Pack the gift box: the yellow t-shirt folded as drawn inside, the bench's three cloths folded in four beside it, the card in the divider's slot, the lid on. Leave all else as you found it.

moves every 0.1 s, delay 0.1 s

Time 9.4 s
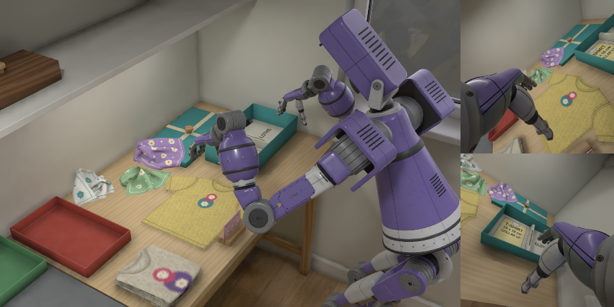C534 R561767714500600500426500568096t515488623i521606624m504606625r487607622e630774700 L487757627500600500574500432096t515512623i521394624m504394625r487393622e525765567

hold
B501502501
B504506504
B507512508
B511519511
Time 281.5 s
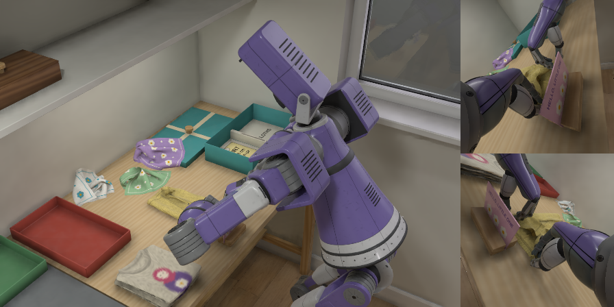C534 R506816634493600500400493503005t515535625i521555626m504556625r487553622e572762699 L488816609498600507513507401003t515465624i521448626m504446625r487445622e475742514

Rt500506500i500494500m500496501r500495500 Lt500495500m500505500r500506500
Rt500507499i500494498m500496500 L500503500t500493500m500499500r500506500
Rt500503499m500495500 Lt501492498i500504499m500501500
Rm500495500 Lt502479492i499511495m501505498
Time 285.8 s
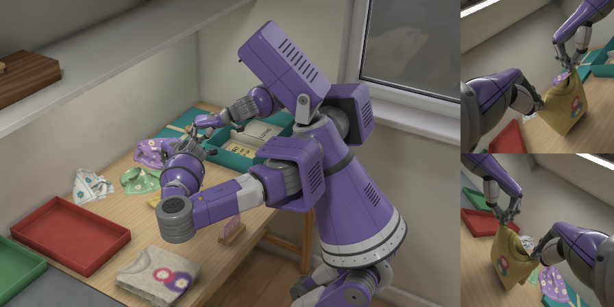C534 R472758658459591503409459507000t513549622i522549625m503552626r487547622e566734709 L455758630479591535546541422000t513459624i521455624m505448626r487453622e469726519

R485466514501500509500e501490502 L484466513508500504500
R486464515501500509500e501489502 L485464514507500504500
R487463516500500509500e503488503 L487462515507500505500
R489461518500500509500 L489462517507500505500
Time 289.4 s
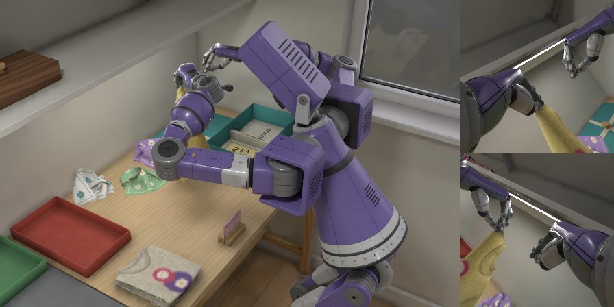C534 R481714707432573504427432505000t513547620i523548625m503551626r487551622e603718713 L464714680465573559537568437000t513459624i521455624m505448626r487453622e461716569

hold
hold
Rt498498501
hold
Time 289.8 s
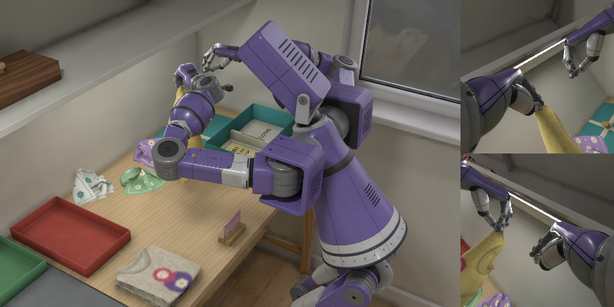C534 R481714707432573504427432505000t513546620i525551626m503551626r487551622e603718713 L464714680465573559537568437000t513459624i521455624m505448626r487453622e461716569

Ri500499500
hold
hold
hold
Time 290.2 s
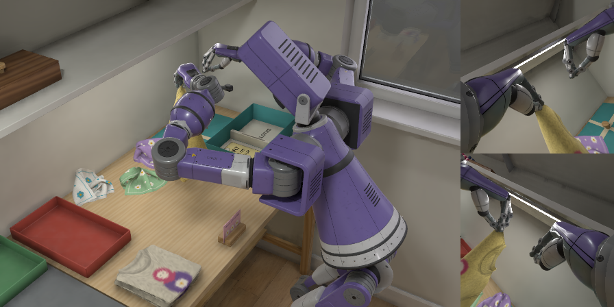C534 R481714707432573504427432505000t513546620i525551626m503551626r487551622e603718713 L464714680465573559537568437000t513459624i521455624m505448626r487453622e461716569

Ri499500500
Ri499499500
hold
hold
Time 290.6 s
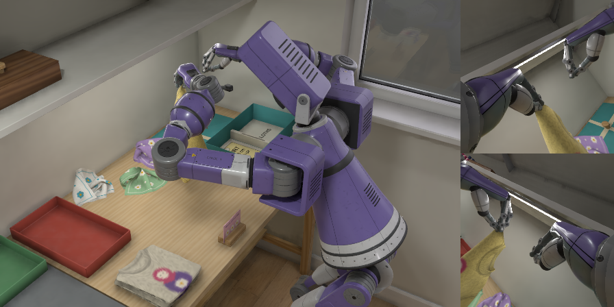C534 R481714707432573504427432505000t513546620i524551626m503551626r487551622e603718713 L464714680465573559537568437000t513459624i521455624m505448626r487453622e461716569

hold
hold
hold
hold
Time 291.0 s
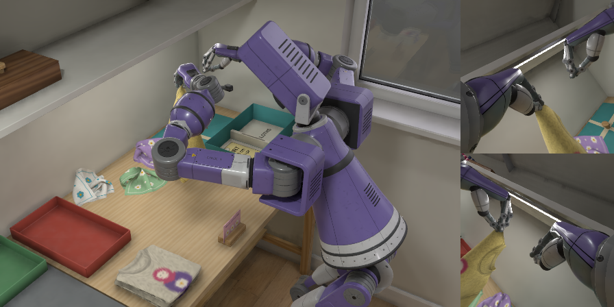C534 R481714707432573504427432505000t513546620i524550626m503551626r487551622e603718713 L464714680465573559537568437000t513459624i521455624m505448626r487453622e461716569

Rm501499500
hold
hold
hold
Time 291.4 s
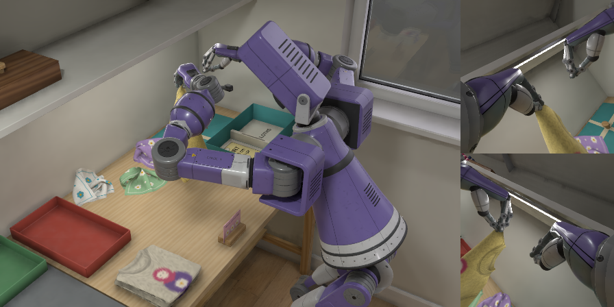C534 R481714707432573504427432505000t513545621i524550626m503551626r487551622e603718713 L464714680465573559537568437000t513459624i521455624m505448626r487453622e461716569

hold
Rm500500499
hold
Ri499499499
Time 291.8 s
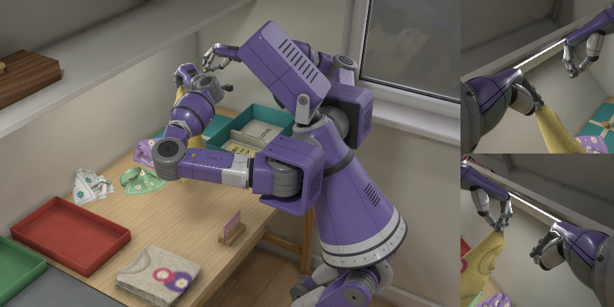C534 R481714707432573504427432505000t513545621i524550626m504551626r487551622e603718713 L464714680465573559537568437000t513459624i521455624m505448626r487453622e461716569

hold
hold
R499503498497501500500t498498500i501505501m500501500r500501500 L498501497499502500500
R499507495494503500500t498486502i502512503m499509501r499511501 L495501493498504500500
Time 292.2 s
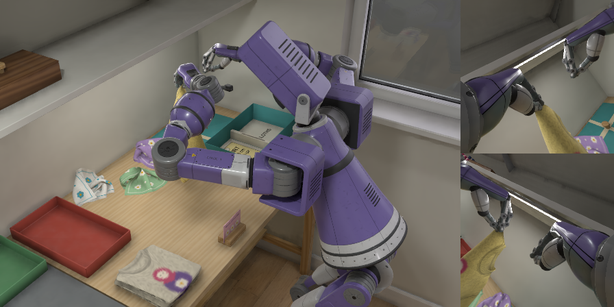C534 R481714707432573504427432505000t512545621i523548625m504551626r487551622e603718713 L464714680465573559537568437000t513459624i521455624m505448626r487453622e461716569

R498511491490504499500t498472502i501527503m498528503r500524501 L493502488498507499500
R498513489488504499500t500468501i500532501m500526500r500526500 L492502486497509499500
R498515487486504499500t502478501i499523499m501517499r501516499 L491503484496510499500
R498516487485505499500i498512498m501509498r501510499 L490503484496510499500
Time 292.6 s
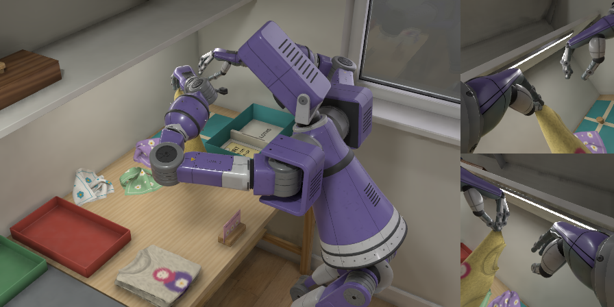C534 R481718704433574498427434518036t510521623i524571628m502574628r487572623e602720713 L462715676471575559532566432000t513459624i521455624m505448626r487453622e460716562

R497516488484505499500t502497501m501505499r500505499 L490504484496510499500
R497516487484505499500i499501499 L489503484496510499500e501491475
R498517487485505498500t501501500 L489503483496510499500e502489477
R498517487485505498500t501501500 L490503483497510499500
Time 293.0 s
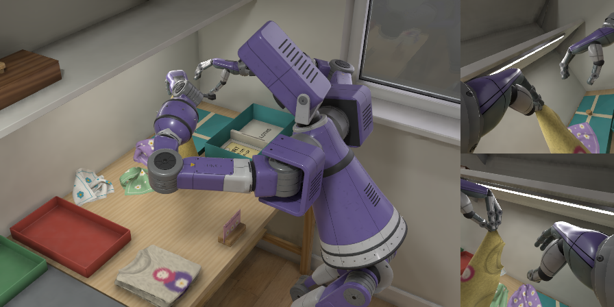C534 R480723699433573487428440535057t513510624i522583626m504582626r488582622e601723714 L459716670479578558523562425000t513459624i521455624m505447626r487453622e460714551

R498517487484505499500m500499500 L490504483496510499500
R497516487484505499500 L490503484496510499500
R498517487485505499500t502501501i499500500 L490503484496510499500
R498517487485505499500 L490503484496511499500
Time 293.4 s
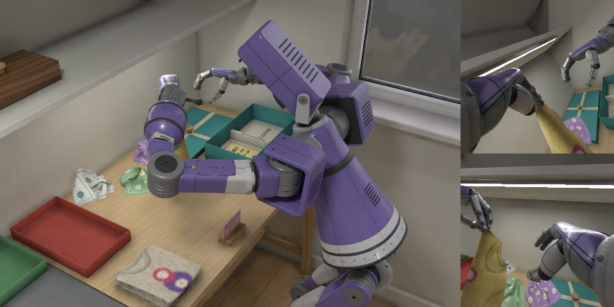C534 R479731693433570475430453554056t514511624i522582626m504582626r487582621e599726714 L454718662489582556512557419000t513459624i521455624m505447626r487453622e461711543

R498517487485505499500 L490503484496511500500
R497517487484505498500e493508500 L490504484496511500500
R498517487485505498500e494507500 L490504484496510499500
R498517487485505499500 L490503484496510499500
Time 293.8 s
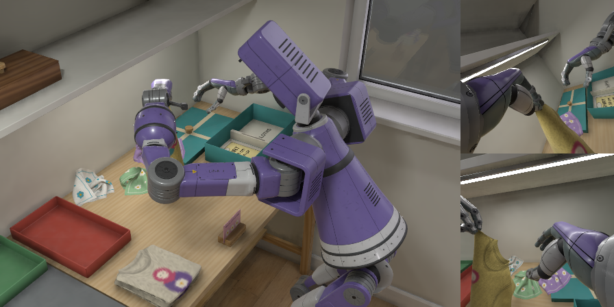C534 R478738687432564465434468568055t515512625i521582626m504582626r487582621e596730713 L450719655498585552499552415000t513459624i521455624m505447626r487453622e461714540

R498515488486505499500 L492502486497510499500
R498514490487504499500 L493502487497509499500
R499511491490503499500 L494502490498507500500e500500501
R499508494493502499500 L496502493498505500500
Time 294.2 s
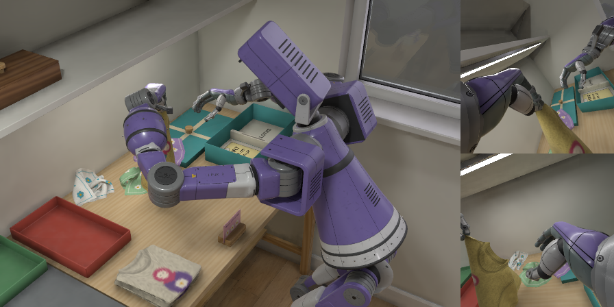C534 R477743682431558458438482577055t515512625i521582626m504582626r487582621e594734713 L447720650505587549489549414000t513459624i521455624m505447626r487453622e461717540

R500504497 L498501496
R500503499
R500501499500500500500
hold
